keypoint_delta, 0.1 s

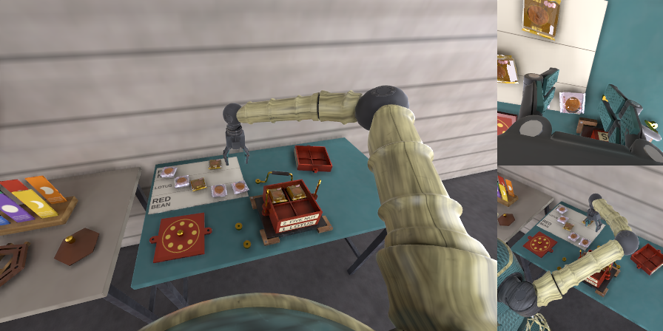R -58 574 696, 0 100 -1, 99 0 14, 78. Base. Head -10 41. Camera 694, 0 66 75, 100 0 0

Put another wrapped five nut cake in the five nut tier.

R454512528500501504501501501 B500500500 E501500
